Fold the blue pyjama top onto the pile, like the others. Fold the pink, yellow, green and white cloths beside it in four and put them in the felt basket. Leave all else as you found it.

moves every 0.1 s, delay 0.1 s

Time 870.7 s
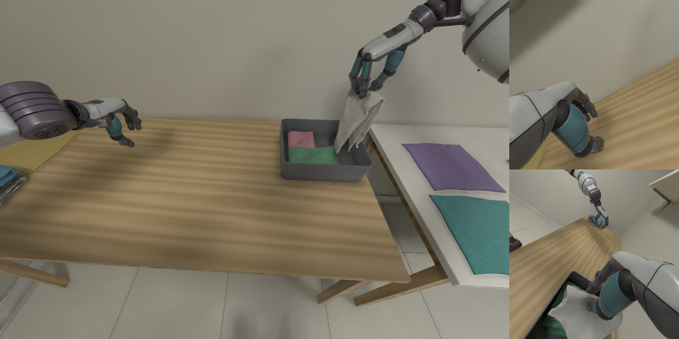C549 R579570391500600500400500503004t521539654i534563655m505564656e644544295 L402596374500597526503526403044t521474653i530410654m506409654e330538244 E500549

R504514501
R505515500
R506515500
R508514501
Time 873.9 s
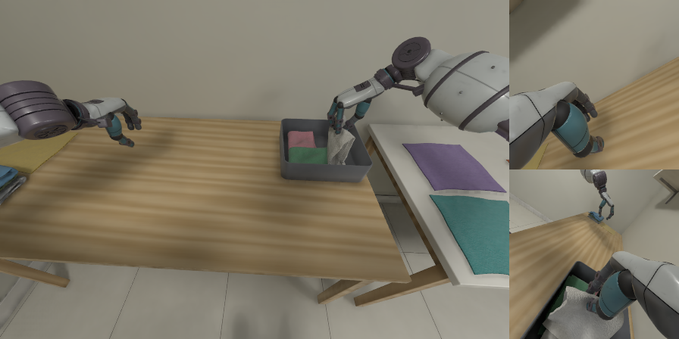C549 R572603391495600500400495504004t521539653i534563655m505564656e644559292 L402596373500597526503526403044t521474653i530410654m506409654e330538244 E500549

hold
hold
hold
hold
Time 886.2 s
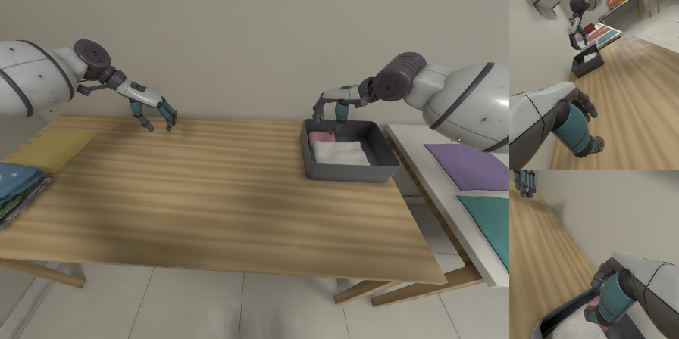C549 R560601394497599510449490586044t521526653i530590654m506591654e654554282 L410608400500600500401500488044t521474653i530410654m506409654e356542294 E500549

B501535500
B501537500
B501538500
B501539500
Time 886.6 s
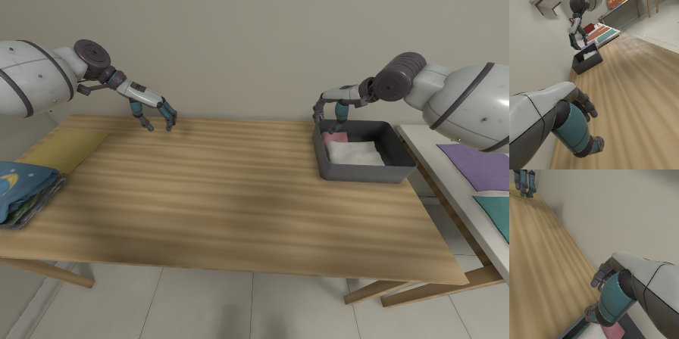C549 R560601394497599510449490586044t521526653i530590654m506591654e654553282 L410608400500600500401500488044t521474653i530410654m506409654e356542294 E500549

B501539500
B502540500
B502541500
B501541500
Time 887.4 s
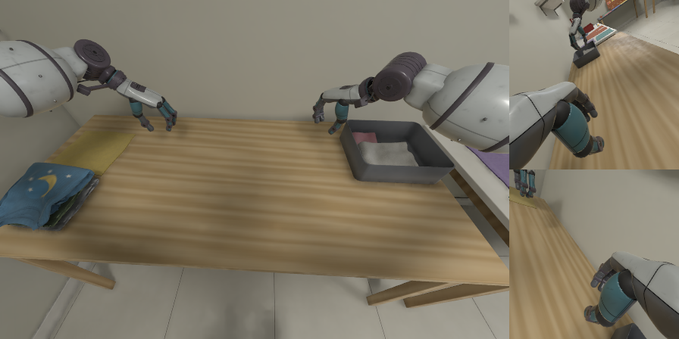C549 R560601394497599510449490586044t521526653i530590654m506591654e655554282 L410608400501600500401501488044t521474653i530410654m506409654e357542294 E500549

B501540500
B501539500
B501537500
B502536500
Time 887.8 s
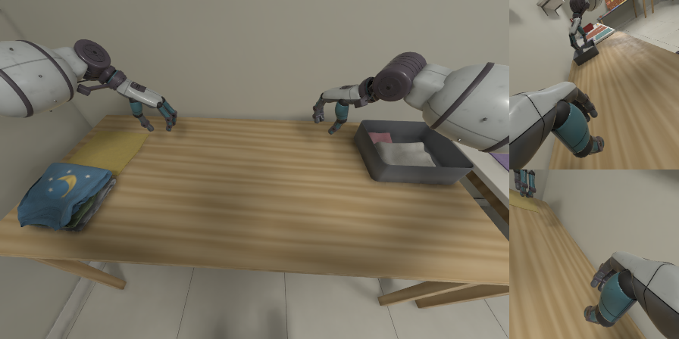C549 R560601394497599510449490586044t521526653i530590654m506591654e655553282 L410608400501600500401501488044t521474653i530410654m506409654e357542294 E500549

B502535500
B501534500
B501532500
B501530500
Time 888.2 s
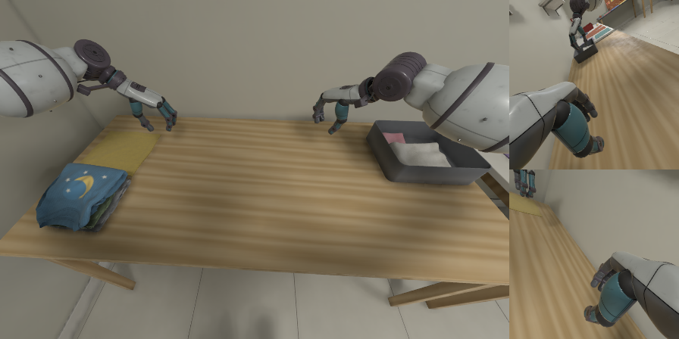C549 R560601394497599510449490586044t521526653i530590654m506591654e654553282 L410608400500600500401500488044t521474653i530410654m506409654e356542294 E500549

B501528500
B500526500
B500524499
B501522500
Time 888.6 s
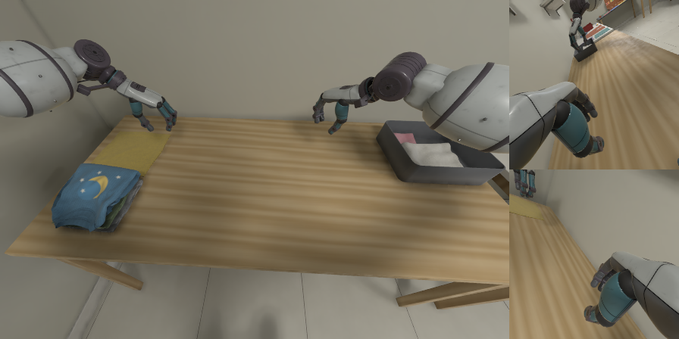C549 R560601394497599510449490586044t521526653i530590654m506591654e654553282 L410608400500600500401501488044t521474653i530410654m506409654e356542294 E500549

B501520500
B501518500
B500515500
B500512500
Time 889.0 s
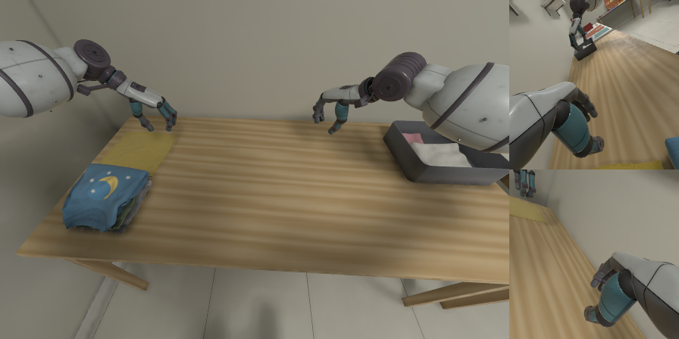C549 R560601394497599510449490586044t521526653i530590654m506591654e654553282 L410608400501600500401501488044t521474653i530410654m506409654e356542294 E500549

B500509500
B500507500
B500505500
hold
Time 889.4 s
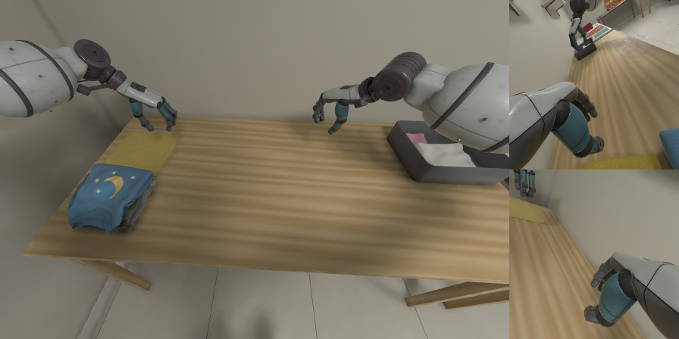C549 R560601394497599510449490586044t521526653i530590654m506591654e653554282 L410608400500600500401501488044t521474653i530410654m506409654e355542294 E500549

hold
hold
hold
hold
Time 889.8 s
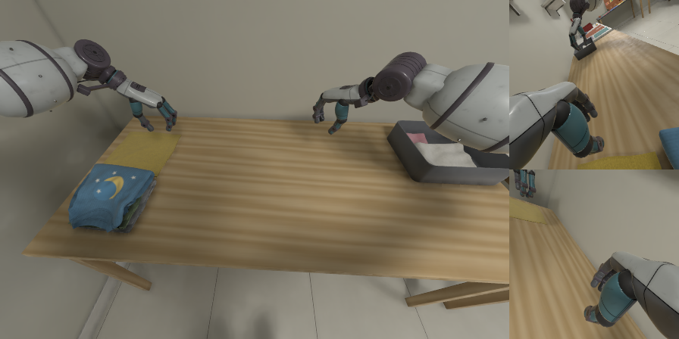C549 R560601394497599510449490586044t521526653i530590654m506591654e652553282 L410608400500600500401500488044t521474653i530410654m506409654e354542294 E500549

hold
L497507504500501500500
L495515508500503501500
L492524512500504501500
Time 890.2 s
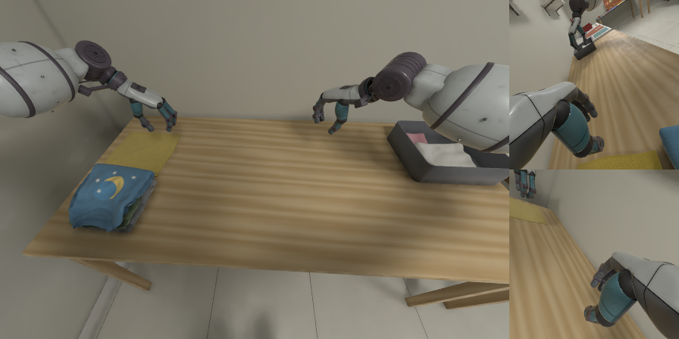C549 R560601394497599510449490586044t521526653i530590654m506591654e653554282 L410610401500600500401500489044t521474653i530410654m506409654e355542295 E500549

L490530515500505501500
L489534515500506502500e520514520
L490535514500506502500e522513521
L491534512500506502500e522515519
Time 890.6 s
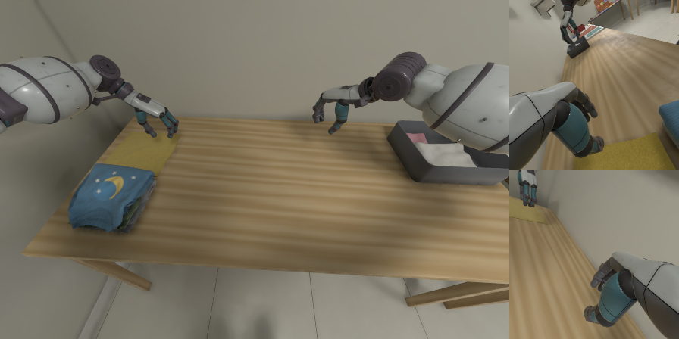C549 R560601394497599510449490586044t521526653i530590654m506591654e653554282 L405623407499600500400499497044t521474653i530410654m506409654e362548301 E500549

L491536509500506502500e522517518
L492536508500506502500
L493535507500505502500
L495530505500504502500
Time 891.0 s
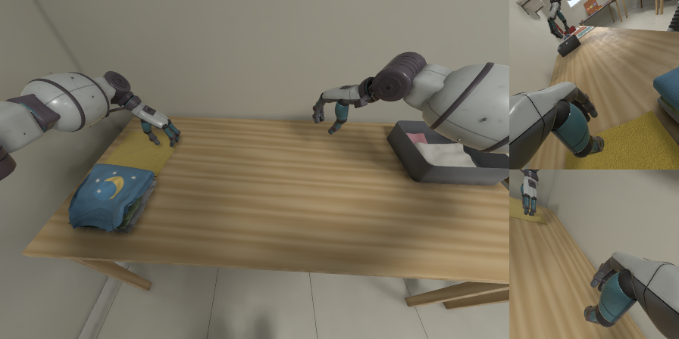C549 R560601394497599510449490586044t521526653i530590654m506591654e653554282 L402638411497600500400497506044t521474653i530410654m506409654e372555309 E500549

L496521503
L498511501501501501500
hold
hold
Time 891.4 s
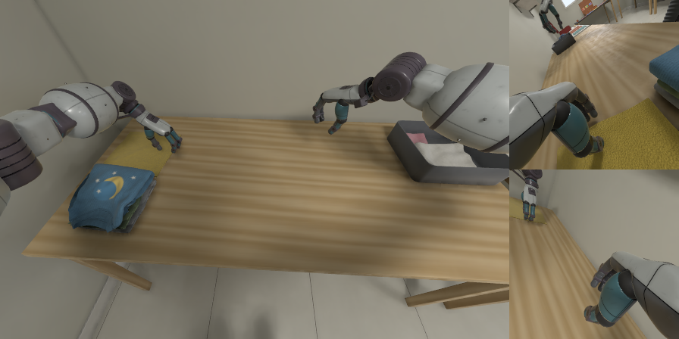C549 R560601394497599510449490586044t521526653i530590654m506591654e652554282 L400646412496600500400496509044t521474653i530410654m506409654e378561313 E500549

hold
L500502501
L500504501
L500507500
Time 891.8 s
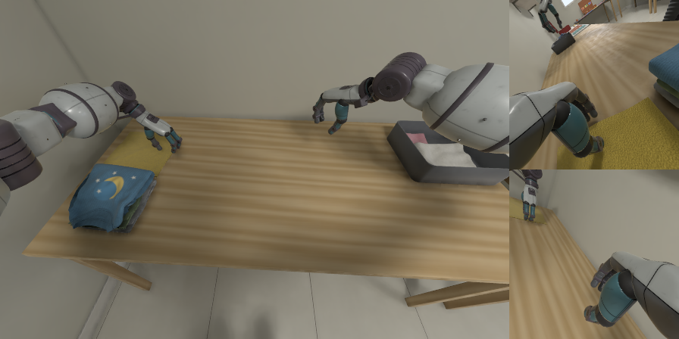C549 R560601394497599510449490586044t521526653i530590654m506591654e653554282 L400646412496600500400496509044t521474653i530410654m506409654e378561313 E500549

L499509500
L499508500
L500505500
L501502500
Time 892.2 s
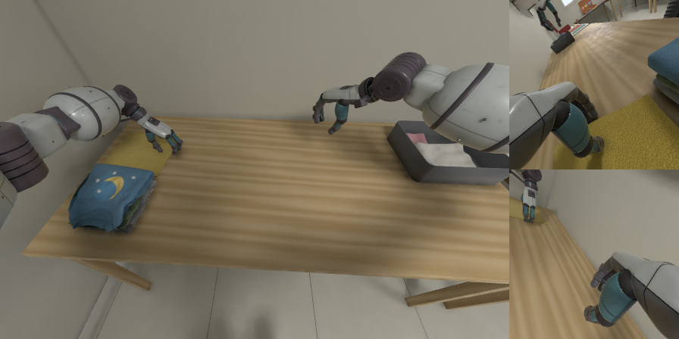C549 R560601394497599510449490586044t521526653i530590654m506591654e653554282 L400649412496600500400496509044t521474653i530410654m506409654e379563313 E500549

L500502500
hold
Li500500501
Lt500498501m500501501
L499502500t500495500i500503500m500504500
L498502500i500505500m500505500
L497503500t500494500m500505500
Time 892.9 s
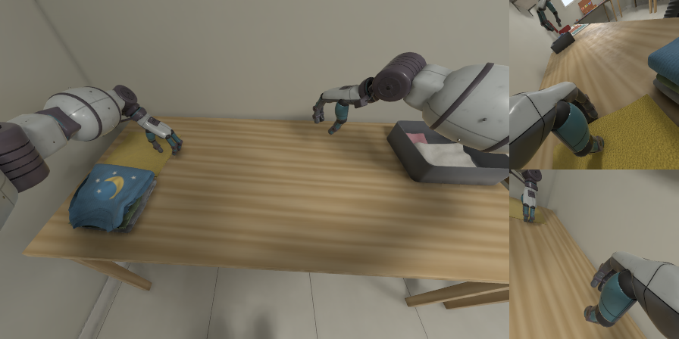C549 R560601394497599510449490586044t521526653i530590654m506591654e652554282 L400649412496600500400496509043t521473654i530410655m506410655e379563313 E500549

Li500505500m500505500
L497503500t500496500i500505500m500505500
L497503501t500495500i500506500m500505500
L496503501t500495500i500506500m500505500
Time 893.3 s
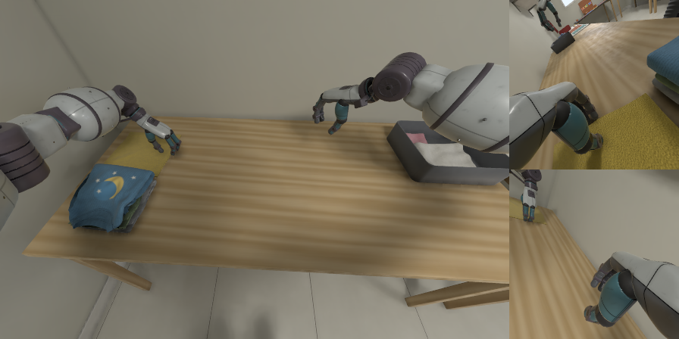C549 R560601394497599510449490586044t521526653i530590654m506591654e652554282 L399649412496600500400496509032t521468654i530415655m506417655e379563313 E500549

Lt500495500i500506500m500505500
L497503500t500495500i500506500m500505500
L497503500t500494500i500507500m500505500
L496504500t500494500i500507500m500505500
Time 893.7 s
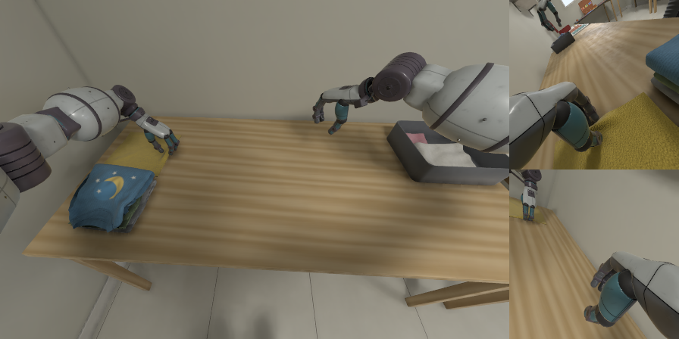C549 R560601394497599510449490586044t521526653i530590654m506591654e652554282 L398649413496600500400496509021t521464654i530420655m506423655e380563314 E500549

L497504500t500494500i500507500m500505500
L497504500t500493499i500508499m500505500
L496504500t500493499i500508499m500506500
L496504501t500493499i500508499m500506499
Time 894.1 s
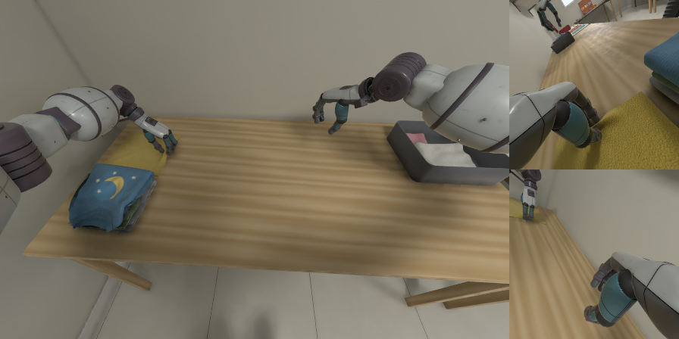C549 R560601394497599510449490586044t521526653i530590654m506591654e652554282 L397649413496600500400496509009t521458654i530428655m506429655e380564314 E500549

L497504501i500506500m500506500
L497504500t500499499i500508499m500506499
L496504500t500499499i500504498m500507499
Lt501491498i500508497m500503498
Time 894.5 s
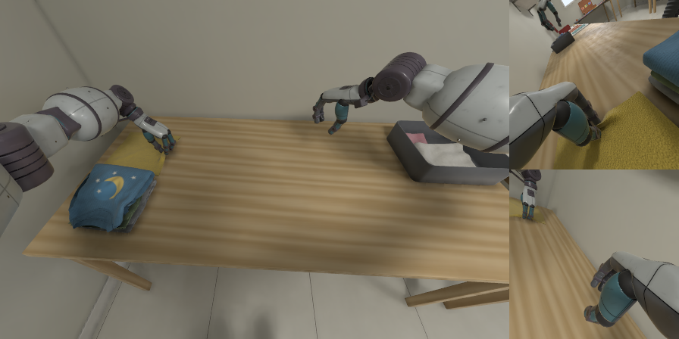C549 R560601394497599510449490586044t521526653i530590654m506591654e652554282 L396649413496600500400496509003t521456654i530432656m506434656e380564314 E500549

Lt502479494i499513495m501505497
Lt503470490i499519493m501508495
Lt504468488i499521491m501511495
Li498521491
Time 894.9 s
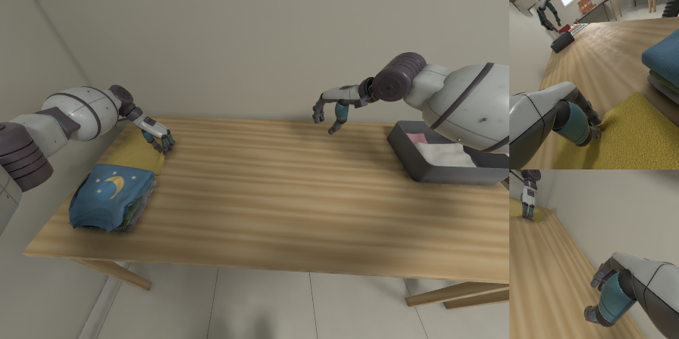C549 R560601394497599510449490586044t521526653i530590654m506591654e652554282 L395649413496600500400496509001t521456654i530435655m506434655e380564314 E500549

Lm501511494
Li490516493
hold
Lm500510495
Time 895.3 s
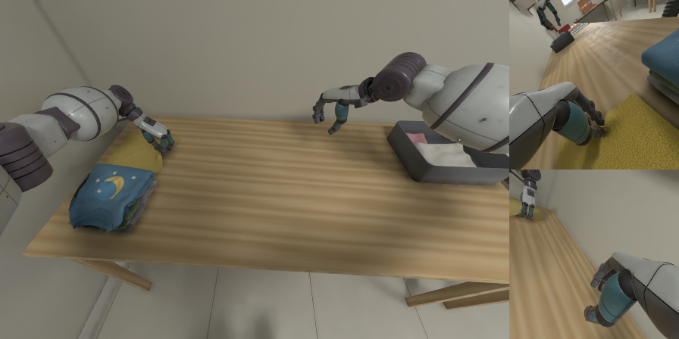C549 R560601394497599510449490586044t521526653i530590654m506591654e652554282 L395649413495600500400495509000t522454654i538438655m506435655e380564314 E500549

Li493518491
Li494519491
L503501501500500499500t504469487e500497501
L507496500500499498500i491515493
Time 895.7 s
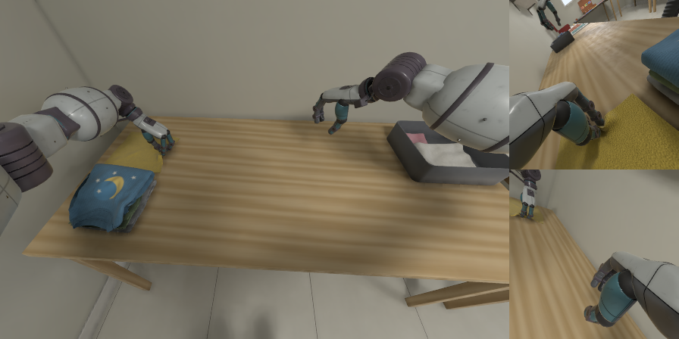C549 R560601394497599510449490586044t521526653i530590654m506591654e652554282 L395649413495600500400495508000t521454654i538439654m505436654e380564314 E500549

L513495499500499497500t504470488
L518496499500498496500
L522497500i493517492
L524498500499499497500
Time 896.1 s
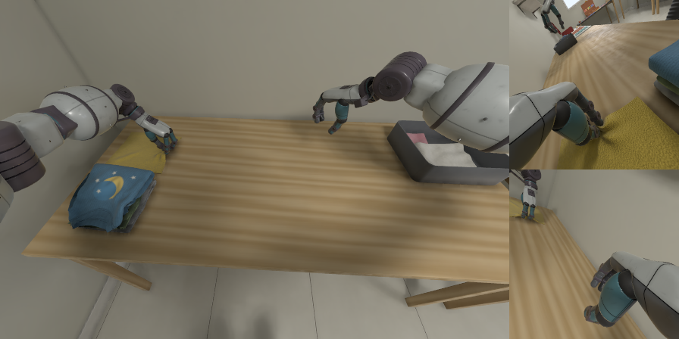C549 R560601394497599510449490586044t521526653i530590654m506591654e653553282 L401647412499600500400499507000t519453653i535438655m505436654e378562313 E500549

L525499500499499497500
L525500500500498497500e499500501
L525499501501498497500
L525499500500499497500
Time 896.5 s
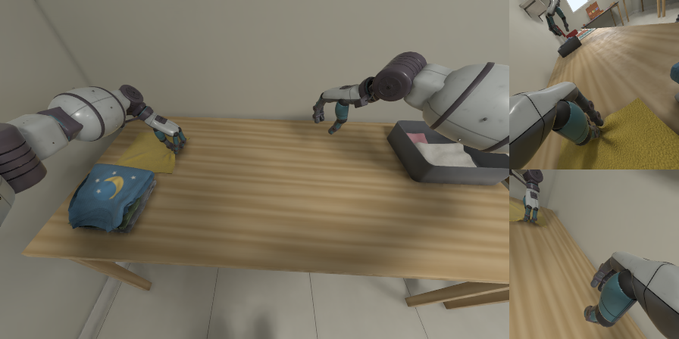C549 R560601394497599510449490586044t521526653i530590654m506591654e652553282 L411647412503600499400503505000t519453653i535438655m505436654e378563312 E500549

L525501500
L525500501500500498500
L526500500
L525500500500499498500e502499502
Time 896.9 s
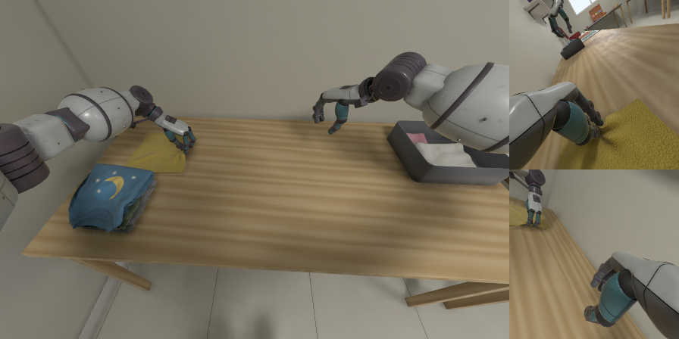C549 R560601394497599510449490586044t521526653i530590654m506591654e653553282 L422647413506600499400506504000t519453653i535438655m505436654e379564313 E500549

L525500500e504498503
L524500500e504500502
L525500500501500499500e504501502
L524501500500499499500e504501502
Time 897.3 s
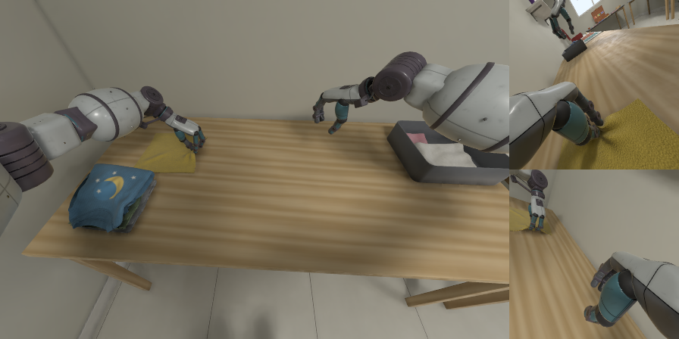C549 R560601394497599510449490586044t521526653i530590654m506591654e653553282 L433647413507600499400507503000t519453653i535438655m505436654e381564314 E500549

L520500500500499498500
L515500499
L508500500
L504500500
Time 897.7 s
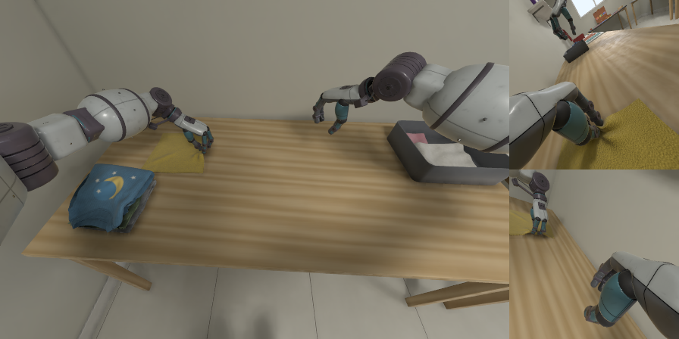C549 R560601394497599510449490586044t521526653i530590654m506591654e652553282 L442647413509600500400509502000t519453653i535438655m505435654e382564315 E500549

L501500500
hold
hold
hold
L506500500
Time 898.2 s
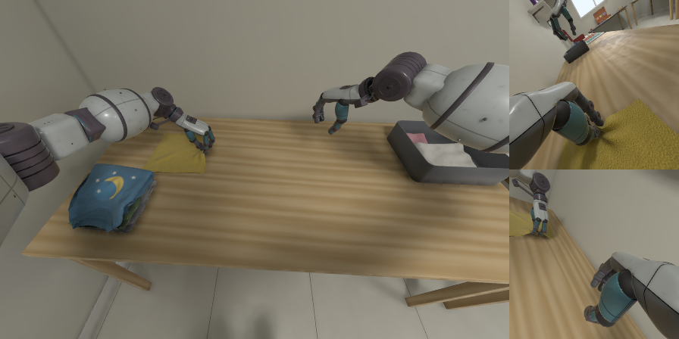C549 R560601394497599510449490586044t521526653i530590654m506591654e653554282 L443647413509600500400509502000t519453653i535438655m505435654e382564315 E500549

L513500499
L521500499
L525500499e507498505
L528500499e509497506
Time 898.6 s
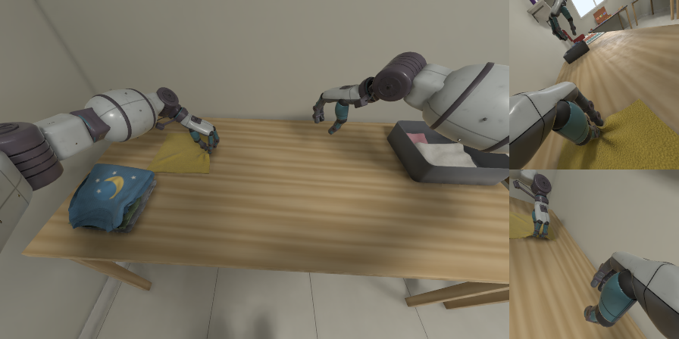C549 R560601394497599510449490586044t521526653i530590654m506591654e653554282 L449647413509600500400509502000t519453653i535438655m505435654e384565316 E500549

L528500499
L528500498
L527500498
L527500499
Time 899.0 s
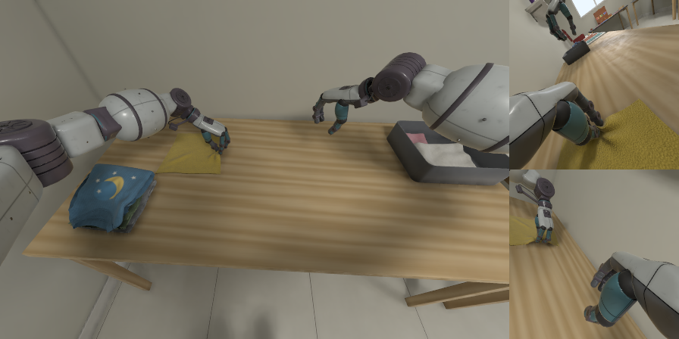C549 R560602394497599510449490586044t521526653i530590654m506591654e653554282 L461647412509600500400509502000t519453653i535438655m505435654e388565318 E500549

L528500498e511498508
L529500498
L528499498
L528501497
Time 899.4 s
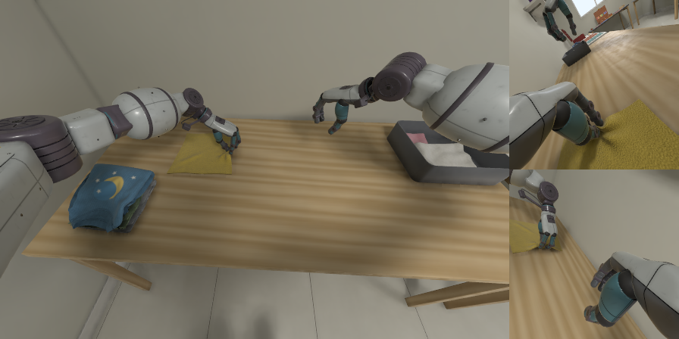C549 R560601394497599510449490586044t521526653i530590654m506591654e652554282 L473647411509600500400509502000t519453653i535438655m505435654e392564321 E500549

L528500497
L527500497e512498507
L528500497
L528500497
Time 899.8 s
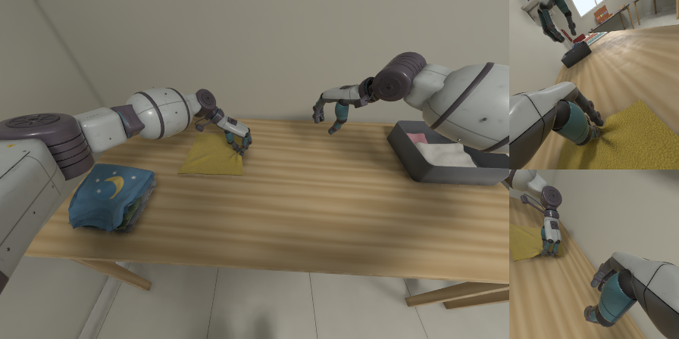C549 R560601394497599510449490586044t521526653i530590654m506591654e653553282 L485647410509600500400509502000t519453653i535438655m505435654e397564323 E500549

L528500497
L528499497
L528500498e516497507
L528500498500500501500
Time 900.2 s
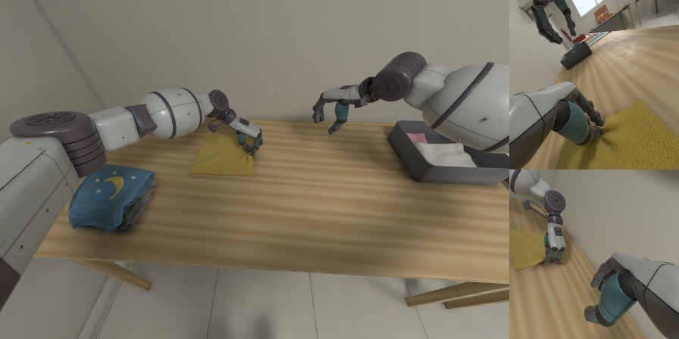C549 R560601394497599510449490586044t521526653i530590654m506591654e653554282 L497647409509600500400509502000t519453653i535438655m505435654e403565325 E500549

L528500500
L529501500500499502500
L527501500
L523500500501499502500
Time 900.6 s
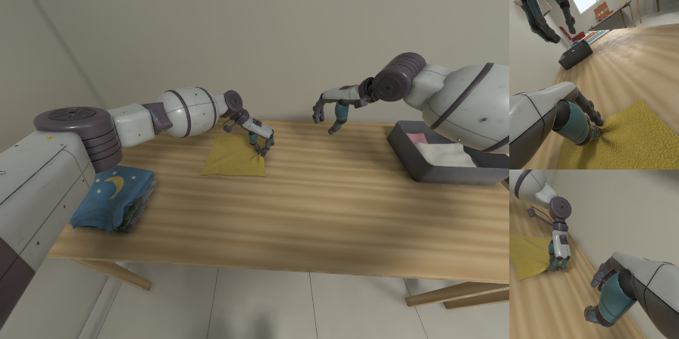C549 R560601394497599510449490586044t521526653i530590654m506591654e653554282 L509647409507600499400507501000t519453653i535438655m505435654e411564329 E500549

L516501501e512495505
L509500501
L502500500
hold
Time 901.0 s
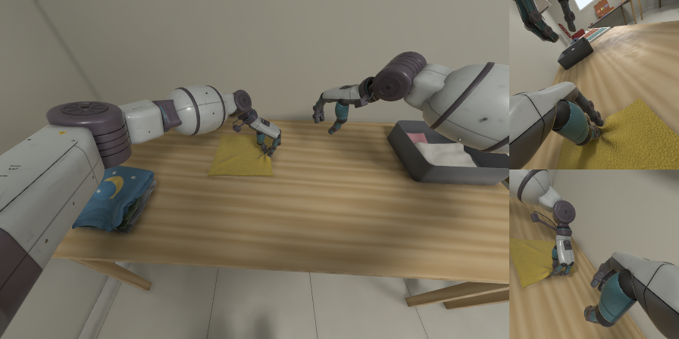C549 R560601394497599510449490586044t521526653i530590654m506591654e652553282 L515647409505600500400505500000t519453653i535438654m505435654e416563331 E500549

hold
hold
hold
L501500500500500501500t505481492i494509495m501503497
L502500500t503501498i495492500m501489500
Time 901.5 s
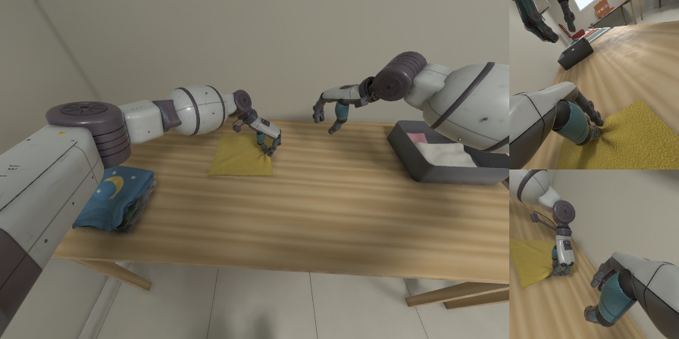C549 R560601394497599510449490586044t521526653i530590654m506591654e653553282 L515647409505600500400505500000t519453653i535438655m505435654e416563331 E500549

L503500500500500501500t503515500i497480501m501485500
L503500500500500502500t505518501i499478500m501486499
L503499500t503518501i498480499m500486499
L502499500500500502500t500507500i499492499m500493500
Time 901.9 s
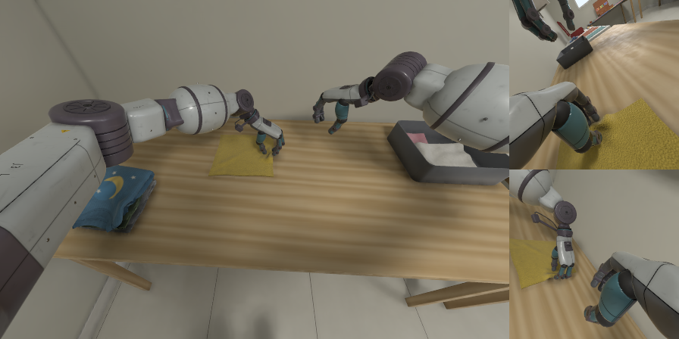C549 R560601394497599510449490586044t521526653i530590654m506591654e653553282 L516647409503600500400503500027t521466653i531418655m506419654e418562331 E500549

L502500500t500501500i499499500
L503500501500500501500
L502500500500500501500
L502500500500500501500m500501500
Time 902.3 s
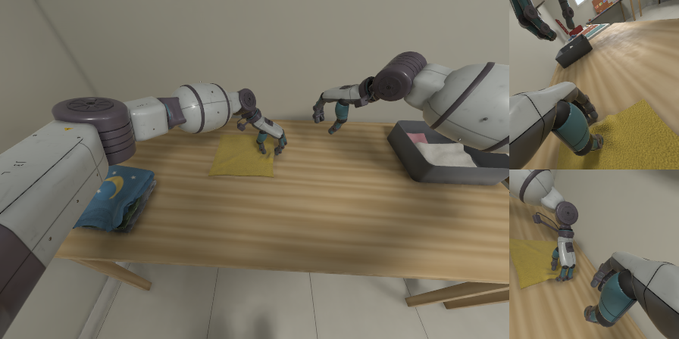C549 R560601394497599510449490586044t521526653i530590654m506591654e653553282 L517647409501600500400501500035t522470653i530414654m506414654e419561332 E500549

L502500500500500501500
hold
hold
hold
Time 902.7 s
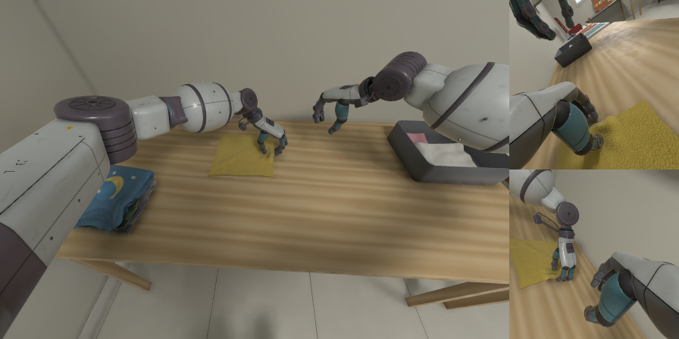C549 R560601394497599510449490586044t521526653i530590654m506591654e653553282 L517647409500600500400500500035t522470653i529415654m506415654e420560332 E500549

R499501503500501500500 L500489500500498500500t500504500i500496500m500495500
R498502507500502500500 L501479500500496500500i500495500
R495503510500503500500 L501472501500493500500t500504500e490478501
R494505513500503500500 L498473501500490500500e486475500
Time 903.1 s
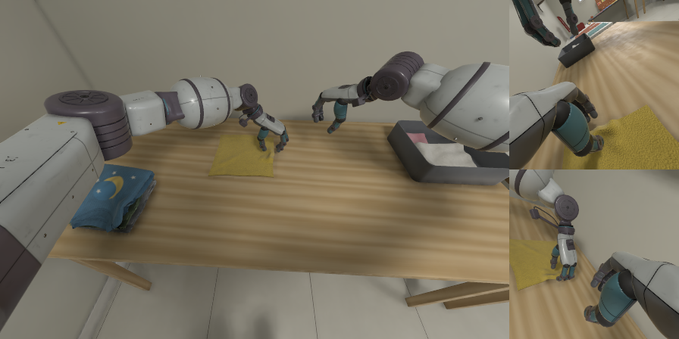C549 R559602396497599510451490587044t521526653i530590654m506591654e652554283 L518641409500600500400500496042t522473653i530411654m506411654e419558332 E500549

R493506514500504500500 L492477503500487500500e482476498
R491507514499504500500 L486484503500486500500e479479496
R491506514499504500500 L478486506500485500500e476479494
R490507514499504499500 L472488507500485499500e474480493
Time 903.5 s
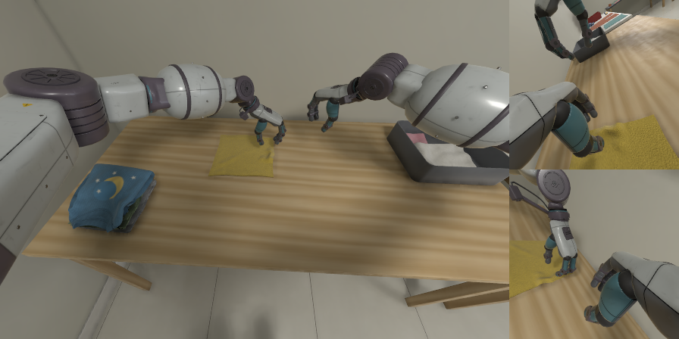C549 R556604402497600509456491589044t521526653i530590654m506591654e648556288 L513632410500600500403500477044t522474653i530410654m506410654e412548332 E500549

R490507513500504499500 L468490508500485499500
R488507512500504500500 L466491509500485500500
R489507511499504500500 L466492510500485500500
R489508511499504500500 L467494510500485500500e482481492
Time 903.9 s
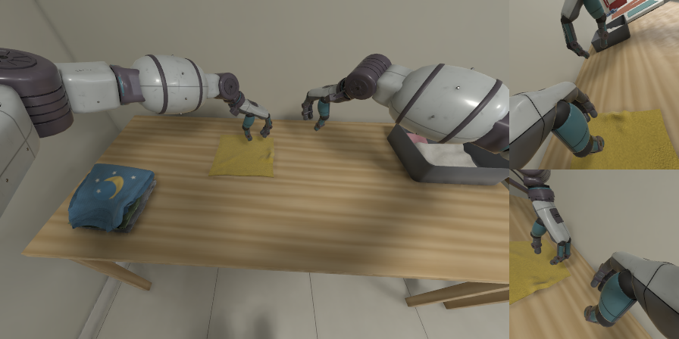C549 R552607407498600508461492592044t521526653i530590654m506591654e643557294 L500628414500600500410500456044t522474653i530410654m506410654e401540328 E500549

R489508511500504500500 L468497511500485500500e485482493
R487509512500504500500 L472498510500485500500e489481494
R483512513499505499500 L473501510500485501500e493483496
R479512515499507500500 L475499511500486501500e496483497
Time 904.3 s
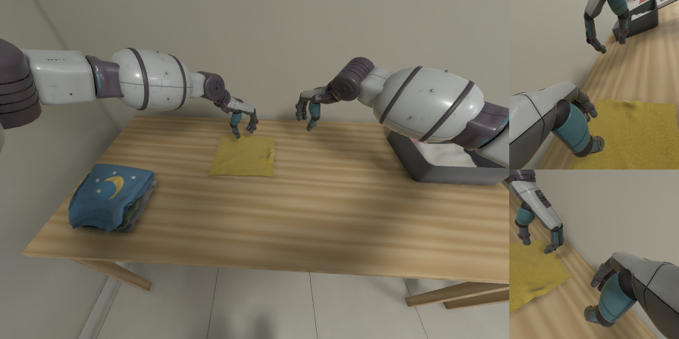C549 R546611412498600506467493594044t521526653i530590654m506591654e637560300 L486627418501600500423500437044t522474653i530410654m506410654e394532325 E500549

R476515514499507500500 L475502510500485500500e497483497
R475515514499507500500 L475503511500485500500e498484497
R473515513500507499500 L475503511500485500500e497489497
R474516512500507499500 L475504511500485501500e495497497
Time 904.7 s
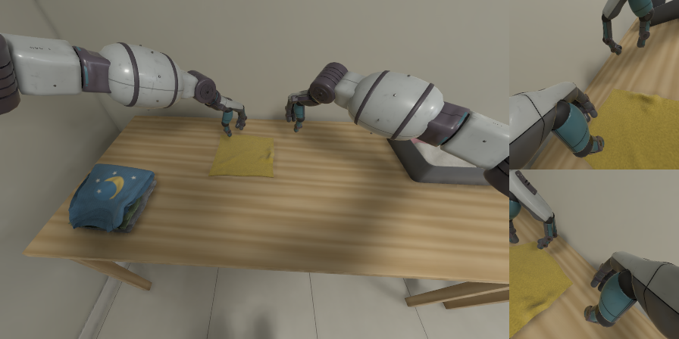C549 R536618418499600504477496597044t521526653i530590654m506591654e627563308 L476628423501600499438500421044t522474653i530410654m506410654e393526324 E500549

R474517511499507500500 L477505512501485501500e493505497
R475517511499507500500 L479506513501485501500e495507498
R476519511499507500500 L482508513500485501500e498511500
R479519512500507499500 L486507514500485500500e500512501
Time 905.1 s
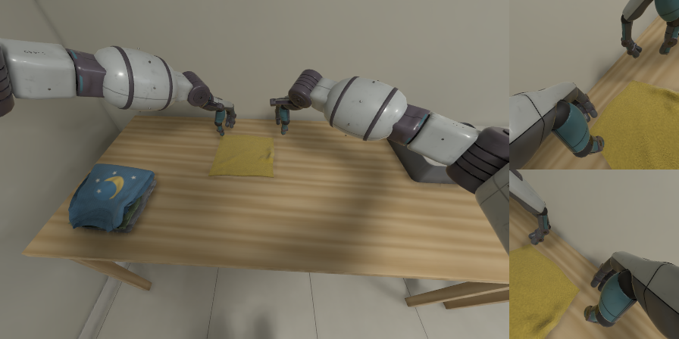C549 R525625423499600503487497599044t521526653i530590654m506591654e616567315 L466630428500600500457500410044t522474653i530410654m506410654e390527323 E500549

R482520513499507499500 L490510515500486500500e506511504
R483522514499506500500 L494512516500487501500e513508507
R485528516498503500500 L498520517499489501500
R487533517497501500500 L501528517498491501500
